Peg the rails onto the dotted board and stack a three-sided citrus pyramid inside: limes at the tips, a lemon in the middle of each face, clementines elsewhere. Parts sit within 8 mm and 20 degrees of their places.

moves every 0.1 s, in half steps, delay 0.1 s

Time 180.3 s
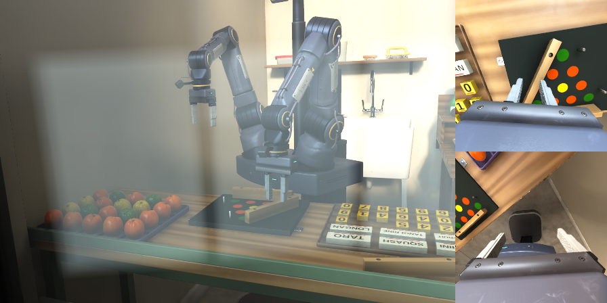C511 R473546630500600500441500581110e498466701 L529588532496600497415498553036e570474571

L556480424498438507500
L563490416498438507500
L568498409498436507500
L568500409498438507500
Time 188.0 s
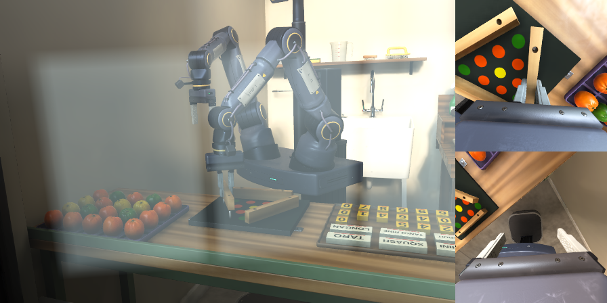C511 R473546630500600500441500581110e498466701 L492590551500600500401500486017e542478580

L501516502
L503518500
L503520500
L503524500
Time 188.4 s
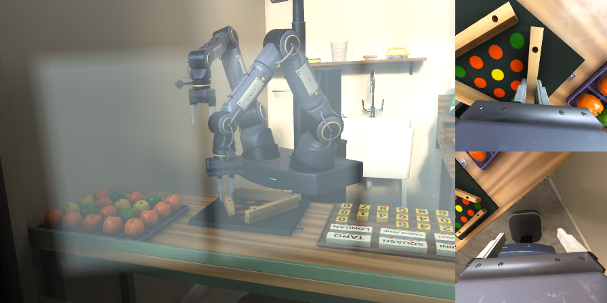C511 R473546630500600500441500581110e498466701 L492594551500600500401500486017e540480579

L503528500
L503530500
L503526500
L504518502
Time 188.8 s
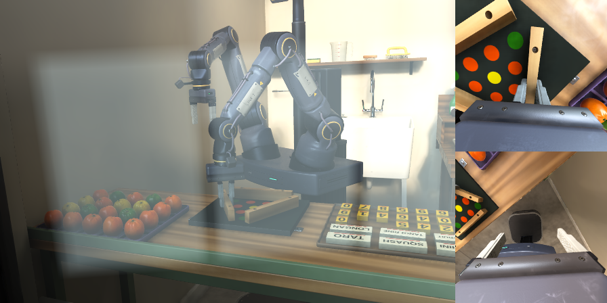C511 R473546630500600500441500581110e498466701 L492598551500600500401500486018e538482578

hold
hold
L504508502
L504500502502500499519
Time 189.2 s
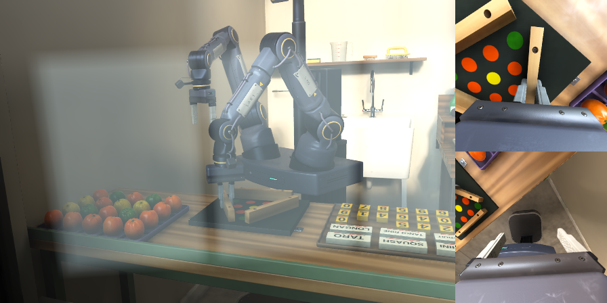C511 R473546630500600500441500581110e498466701 L492599551500600500401500486017e537482578

L504498502
hold
L503498500500500500500
hold
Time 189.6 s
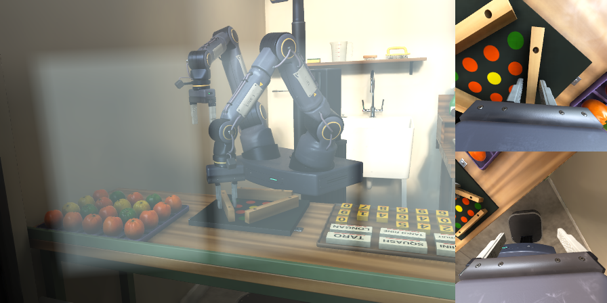C511 R473546630500600500441500581110e498466701 L492599551500600500401500486036e538482578

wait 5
L501496502
L501484502
L501466502
L507440502
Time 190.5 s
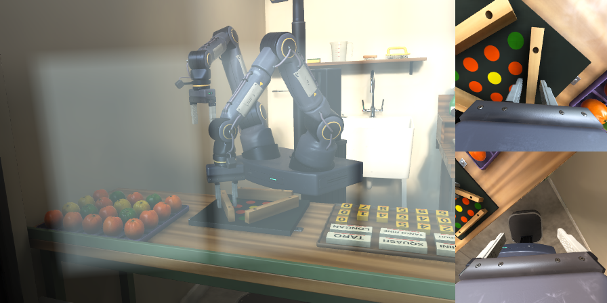C511 R473546630500600500441500581110e498466701 L492598551500600500401500486036e538481578

L514422501
L536416499
L557422496
L574432498
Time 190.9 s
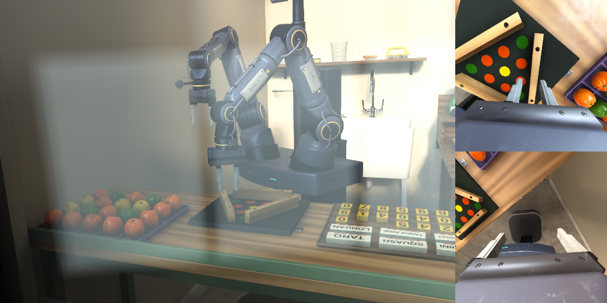C511 R473546630500600500441500581110e498466701 L495584551500600500401500486036e548475581

L584442497
L590448498
L590452498
L584458497
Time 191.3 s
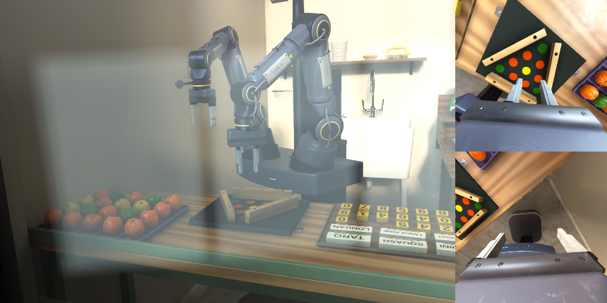C511 R473546630500600500441500581110e498466701 L511571550500600500401500486036e567468584

L571464498
L553472498
L531482500
L514492501
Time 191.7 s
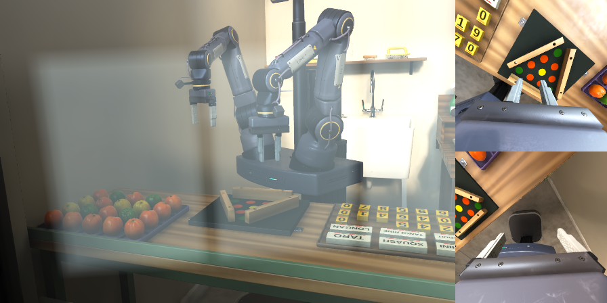C511 R474546630500600500441500581110e498466701 L526563549500600500401500486036e584466586

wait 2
L501498502
hold
B500499504
B501497512
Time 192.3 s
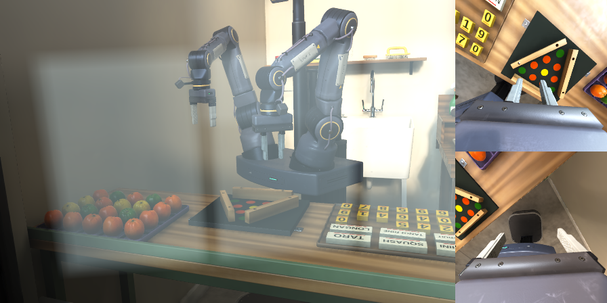C511 R473546630500600500441500581110e498466701 L528562549500600500401500486036e586466586

B501495522
B502493532
B503491541
B503489548
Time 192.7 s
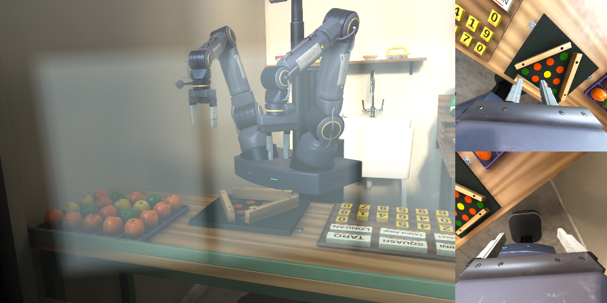C511 R474546626500600500437500577110e494466699 L533562549500600500402500481036e589466589

B503488555
B504486563
B505485570
B506484573
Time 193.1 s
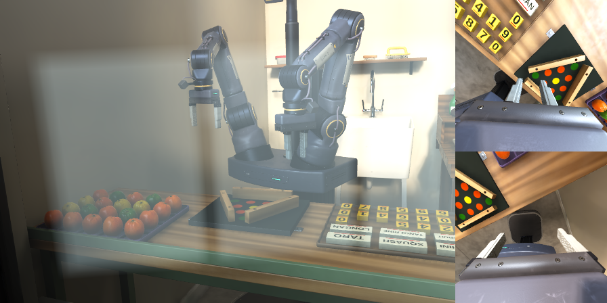C511 R476546616500600500425500567110e485466691 L547562548500600500406500465036e595466597

B506483579
B506482583
B506481584
B506481586
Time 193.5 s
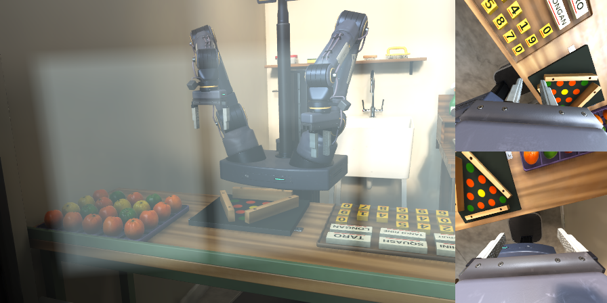C511 R482546602500600500413500548110e474466677 L566562552500600500416500446036e603466610

B506481587
B506481586
B506482583
B506482582
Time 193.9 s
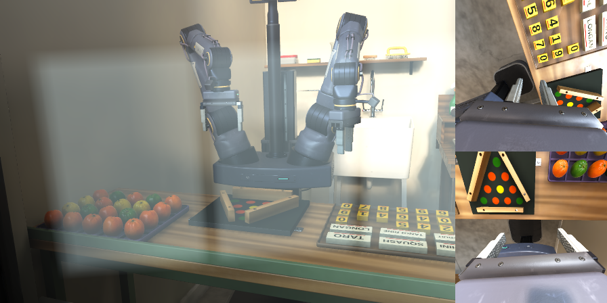C511 R492546589500600500403500526110e466466659 L586562560500600500432500427036e607466626

B506483577
B505484572
B505486566
B504487560
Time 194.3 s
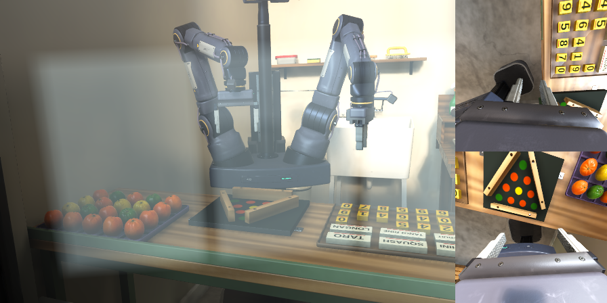C511 R504546579500600500400500503110e463466642 L601562572500600500450500413036e608466641

B503489552
B503490544
B502492535
B502494527
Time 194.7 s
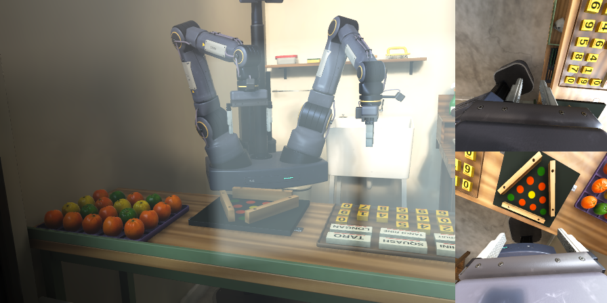C511 R514546574500600500401500488110e463466629 L611562583500600500464500407036e606466651

B501496518
B501498509
hold
hold
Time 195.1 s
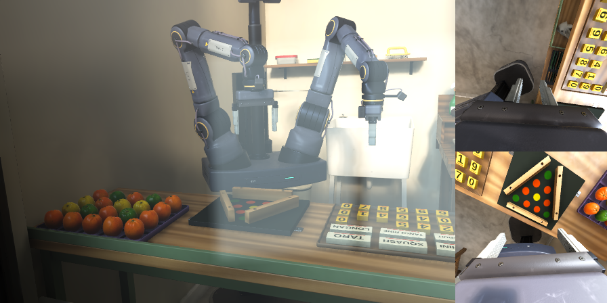C511 R517546572500600500402500482110e463466625 L614562587500600500470500405036e605466655

hold
E487500
E461500
E427501
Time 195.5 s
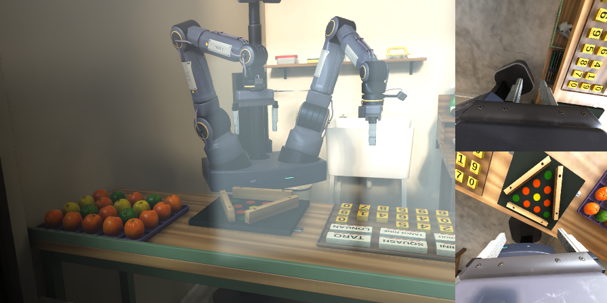C511 R517546572500600500402500482110e463466625 L614562587500600500470500405036e605466655

E394501
E370502
E361502
E367501
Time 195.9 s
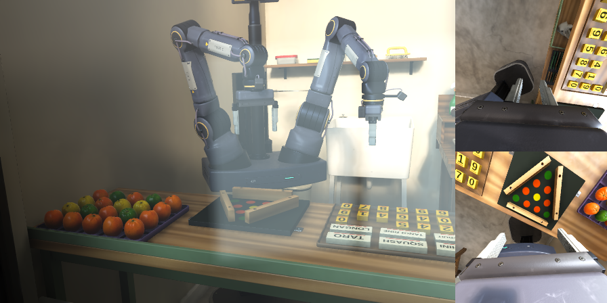C511 R517546572500600500402500482110e463466625 L614562587500600500470500405036e605466655

E388501
E421501
hold
hold
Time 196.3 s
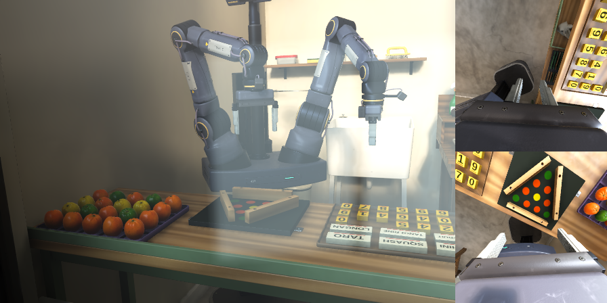C511 R517546572500600500402500482110e463466625 L614562587500600500470500405036e605466655

hold
hold
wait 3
R485506502500500500460
R468516500500498500460
